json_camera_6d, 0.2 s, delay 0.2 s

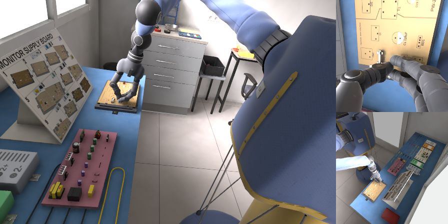R -204 -70 929, -39 78 49, 92 31 25, 0, tips 0 -8 176, 15 6 178, -15 6 178. Camera 531, 17 -83 -53
{"arm": {"position": [-0.204, -0.070, 0.929], "rotation": [-0.045, -0.550, 0.834, 0.918, 0.306, 0.252], "gripper": 0.000, "thumb": [0.000, -0.008, 0.176], "index": [0.015, 0.006, 0.178], "middle": [-0.015, 0.006, 0.178]}}

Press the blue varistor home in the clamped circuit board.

{"arm": {"position": [-0.203, -0.068, 0.930], "rotation": [-0.045, -0.550, 0.834, 0.918, 0.307, 0.252], "gripper": 0.000, "thumb": [0.000, -0.007, 0.176], "index": [0.015, 0.005, 0.177], "middle": [-0.015, 0.005, 0.177]}}
